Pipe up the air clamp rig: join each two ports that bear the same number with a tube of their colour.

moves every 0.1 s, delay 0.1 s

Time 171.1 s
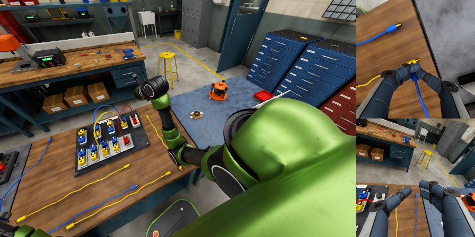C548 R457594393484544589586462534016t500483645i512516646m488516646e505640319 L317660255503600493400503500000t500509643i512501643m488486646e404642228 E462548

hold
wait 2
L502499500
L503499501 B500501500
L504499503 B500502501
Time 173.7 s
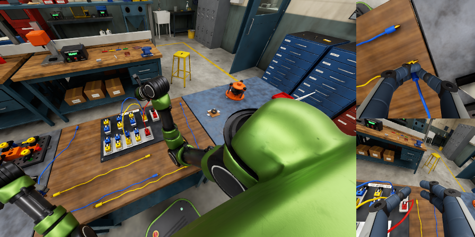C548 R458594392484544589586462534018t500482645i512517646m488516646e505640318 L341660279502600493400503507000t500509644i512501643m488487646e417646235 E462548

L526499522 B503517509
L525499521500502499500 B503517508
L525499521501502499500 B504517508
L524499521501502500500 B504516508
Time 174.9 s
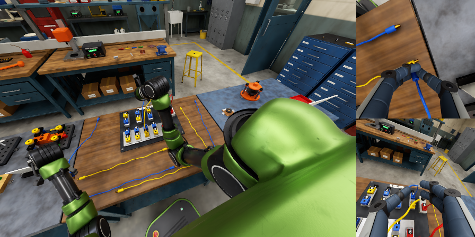C548 R458594392484544589586462534018t500482645i512517646m488516646e505640318 L364660299502600493401503514000t500509644i512501643m488487646e426647241 E462548

L516499510 B501509505
L514499509501501500500 B501508504
L511499508 B501507503
L510499507 B502506503
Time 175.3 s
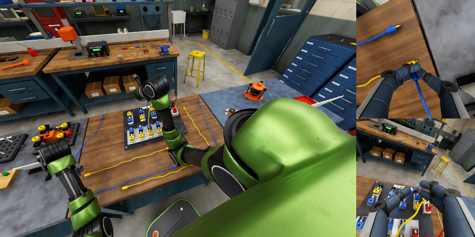C548 R458594392484544589586462534018t500482645i512517646m488516646e505640318 L369660303502600493401503516000t500509644i512501643m488487646e428647242 E462548

L508499506500501500500 B501504502
L506499504 B501503502
L505499502
L504499501
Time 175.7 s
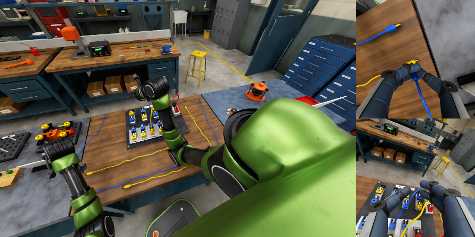C548 R458594392484544589586462534018t500482645i512517646m488516646e505640318 L371660305502600493401503517000t500509644i512501643m488487646e429647243 E462548

L503499501 B500501500
L504499502 B500502501
L505499503 B501503501
L506500503500501500500 B502504502
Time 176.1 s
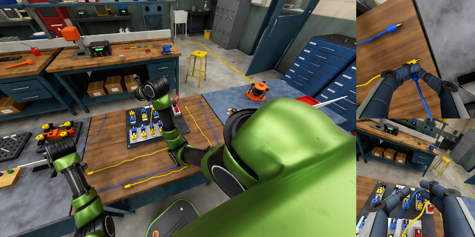C548 R458594392484544589586462534018t500482645i512517646m488516646e505640318 L372660306502600493401503517000t500509644i512501643m488487646e428647243 E462548

L508500504 B502506503
L510500505 B502507504
L513499506500501500500 B503507504
L515499507 B504508504
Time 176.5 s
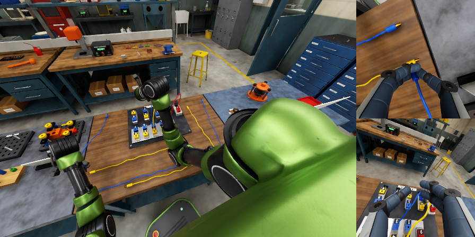C548 R458594392484544588586462534018t500482645i512517646m488516646e504640318 L374660307502600493402503518000t500509644i512501643m488487646e429647243 E462548

L516499508500501500500 B504510505
L517500509500501500500 B504511506
L519499510500502500500 B504511506
L521499510 B504512506
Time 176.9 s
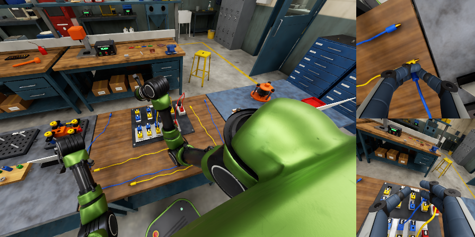C548 R458594392484544588586462534018t500482645i512517646m488516646e505640318 L379660310501600493402503519000t500509644i512501643m488487646e431647245 E462548

L523499512501502500500 B505513507
L524499512501502499500 B505514508
L524500512 B505514508
L525500513500502499500 B506515507
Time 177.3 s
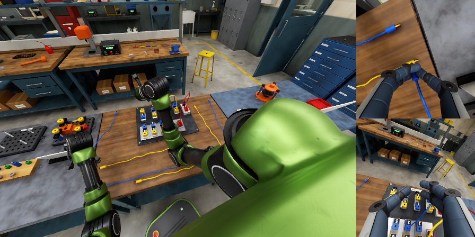C548 R458594392484544589586462534018t500482645i512517646m488516646e505640318 L386660315501600493402503521000t500509644i512501643m488487646e434647246 E462548

L526499513500502500500 B506515508
L527499514500502500500 B506516508
L528499513500502500500 B506516509
L529499513500502500500 B506516509
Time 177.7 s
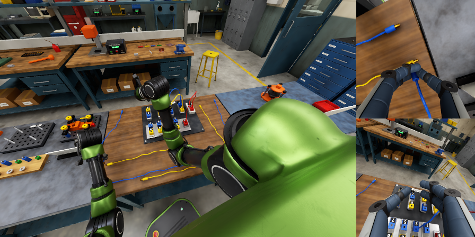C548 R458594392484544589586462534018t500482645i512517646m488516646e505640318 L395660319502600493403503523000t500509644i512501643m488487646e437647248 E462548

L529499513500502500500 B506516509
L529499513500502500500 B506517508
L530499513500503500500 B506517508
L529500513 B506516509
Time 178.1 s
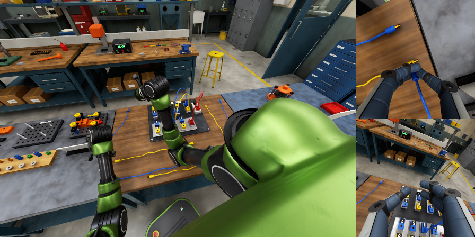C548 R458594392484544589586462534018t500482645i512517646m488516646e504640318 L403660323501600493403503525000t500509644i512501643m488487646e439646250 E462548

L529499512501502500500 B506515509
L528499512501502500500 B506515508
L528499512 B506515508
L527499511500502499500 B506515508
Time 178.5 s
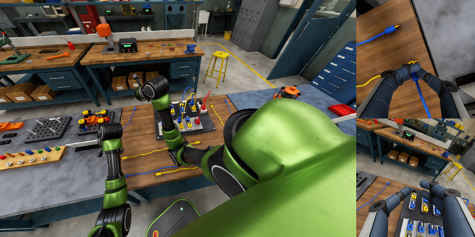C548 R458594392484544589586462534018t500482645i512517646m488516646e505640318 L414660328501600493404503528000t500509644i512501643m488487646e444645252 E462548

L526500510500502499500 B505515508
L525499510 B505514507
L524499509500502500500 B505513506
L523499509 B505512506
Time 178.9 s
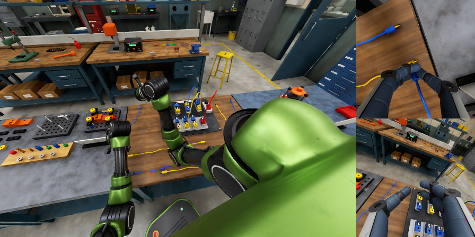C548 R458594392484544589586462534018t500482645i512517646m488516646e505640318 L423660332501600493405503530000t500509644i512501643m488487646e447644255 E462548

L521500508500502500500 B504511506
L520500507 B504510506
L518499505 B503509505
L516499505501501500500 B503508504
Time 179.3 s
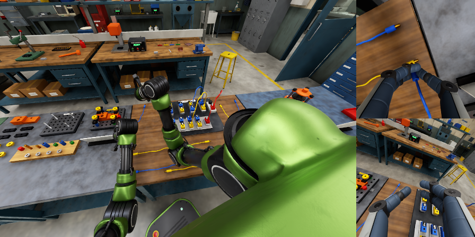C548 R458594392484544589586462534018t500482645i512517646m488516646e505640318 L430660335501600493405503532000t500509644i512501643m488487646e449643257 E462548

L514499504 B503507504
L512499504500501500500 B502506503
L510499503500501500500 B502505503
L508499502 B501504502
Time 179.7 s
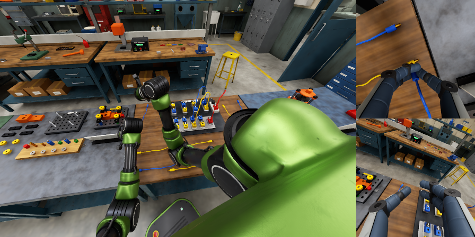C548 R458594392484544589586462534018t500482645i512517646m488516646e505640318 L434660337501600493406503533000t500509644i512501643m488487646e451642258 E462548

L506499501 B501503501
hold
hold
hold
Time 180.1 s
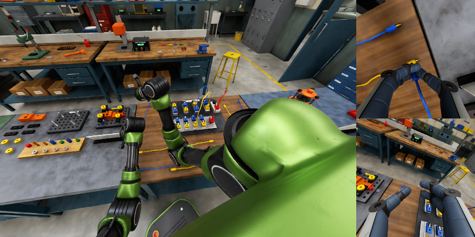C548 R458594392484544589586462534018t500482645i512517646m488516646e505640318 L437660338501600493406503533000t500509644i512501643m488487646e452642259 E462548

L501499499
hold
hold
hold
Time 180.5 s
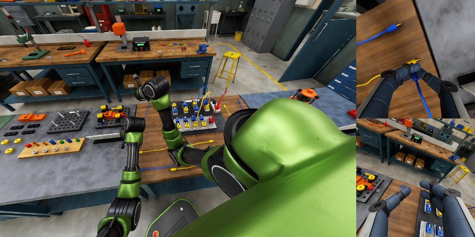C548 R458594392484544589586462534018t500482645i512517646m488516646e505640318 L437660338501600493406503533000t500509644i512501643m488487646e452642259 E462548

R498504504
R495510510499501501500
R490521521498501502500
R486531531496502502500
R483540539496503503500
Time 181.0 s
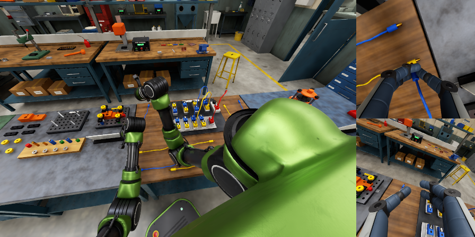C548 R456597396485545588587464534018t500482645i512517646m488516646e506640318 L437660338501600493406503533000t500509644i512501643m488487646e452642259 E462548

R482545543496504503500
R482548544496505503500
R482550544497505502500
R482550544499506501500
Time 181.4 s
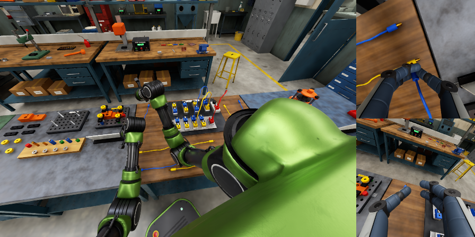C548 R450611409487549586589468532018t500482645i512517646m488516646e508641318 L437660338501600493406503533000t500509644i512501643m488487646e452642259 E462548

R481550544500507500500
R481550544501507499500
R480551543502507498500
R480551542503506498500
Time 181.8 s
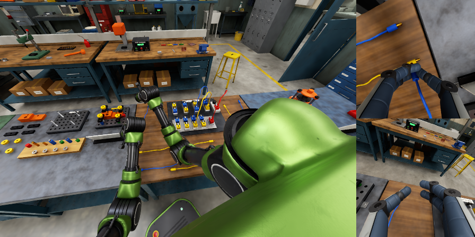C548 R444628425493550586591468525018t500482645i512517646m488516646e506639320 L437660338501600493406503533000t500509644i512501643m488487646e452642258 E462548

R481552541504505498500
R482552538504504498500
R485552534504503497500
R488549527503502497500
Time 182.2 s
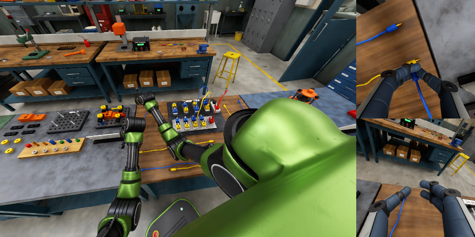C548 R439643437500548588592466519018t500482645i512517646m488516646e503635325 L437660338501600493406503533000t500509644i512501643m488487646e452642258 E462548

R491545520503502498500
R494539512
R497533506
R499523502501500500500
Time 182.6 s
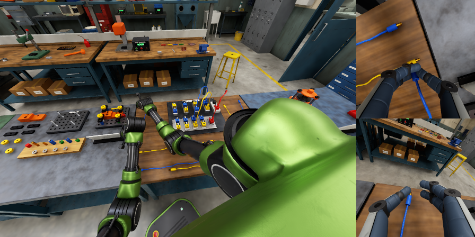C548 R435661447504544589592462514018t500482645i512517646m488516646e499629329 L437660338501600493406503533000t500509644i512501643m488487646e452642258 E462548

R500515499
R500507499
hold
hold
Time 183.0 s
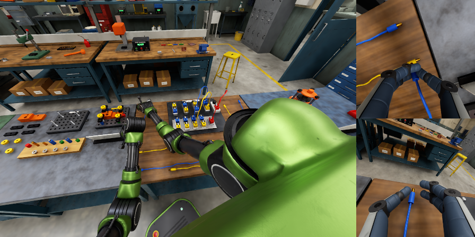C548 R435668448505544590592462514018t500482645i512517646m488516646e499628330 L437660338501600493406503533000t500509644i512501643m488487646e452642258 E462548

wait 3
R499498498
R499497497
hold
hold
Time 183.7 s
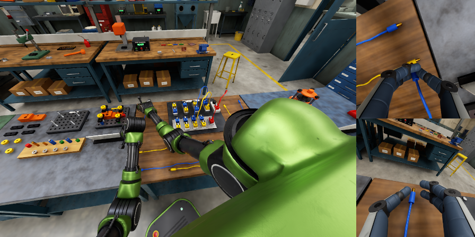C548 R435668448504544590592462514018t500482645i512517646m488516646e499628330 L437660338501600493406503533000t500509644i512501643m488487646e452642258 E462548

hold
hold
R500503498t500502500i500498500m500499500
R501506498500499499500t500507497i500495498m500495498
R501511498t500503499i500498499m500498499
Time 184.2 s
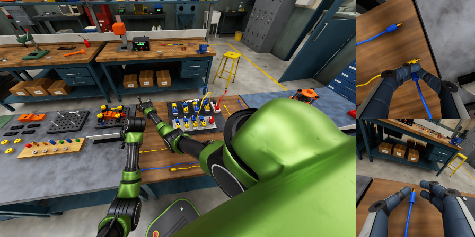C548 R435668448504544590592462514017t500482645i512517647m488516646e499628330 L437660338501600493406503533000t500509644i512501643m488487646e452642258 E462548

R502514499500498500500t500499501i500501501m500501501
R501515498i500502501
R501513498m500502501
R501511498t500499500
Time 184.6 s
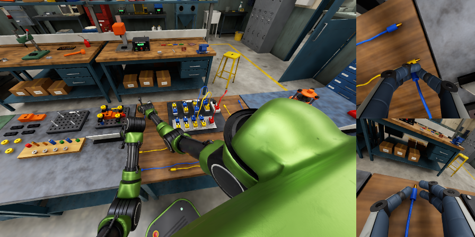C548 R435673448503544590591462516014t500484645i512515646m488515646e499628330 L437660338501600493406503533000t500509644i512501643m488487646e452642258 E462548

R501509498
R500507499
R500505499 Lt500492497i500503499m500518492
hold
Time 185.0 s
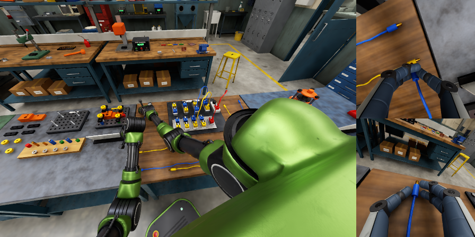C548 R435676448503544590591462516015t500483645i512516646m488516647e499628331 L437660338501600493406503533000t500509644i512501643m488487646e452642258 E462548

R501504498t500498501
hold
Rt500497501
Rt500496501
hold
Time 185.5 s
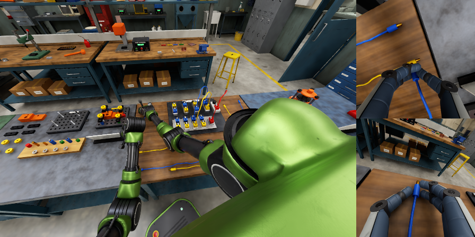C548 R435676448502543590591462516014t500485645i512516646m488516647e498627332 L437660338501600493406503533000t500510644i512502643m488487646e452642259 E462548

Rt500502501i500495500m500495500
R501504498t500503501
R502505498m500495500
Rt500499501i500495500m500499500
R502504498499500499500i500495500m500500499
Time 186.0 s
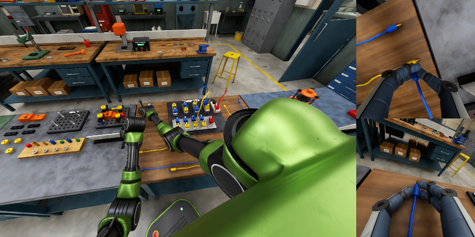C548 R434677448502543590591462516008t500488645i512512646m488513647e498627332 L437660338501600493406503533000t500510644i512502643m488487646e452642259 E462548

Rt500498500i500495500
Ri500495500
Rt500511495i500492496m500489496
R502502498t500523488i500484491m500480491
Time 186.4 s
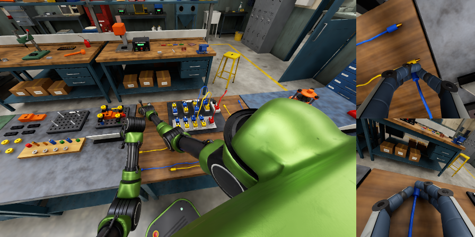C548 R434677448502543590591462516006t500488645i512507647m488514647e498627332 L437660338501600493406503533000t500510644i512502643m488487646e452642259 E462548

R502497498t500530481i500479486m500472486
R502488498t500526484i500484490 L501499500
R502476498499501501500t500524485m500471485 L502498501501501500500
R505462498496502503500t500518490i500491494m500473487 L507495504502503499500
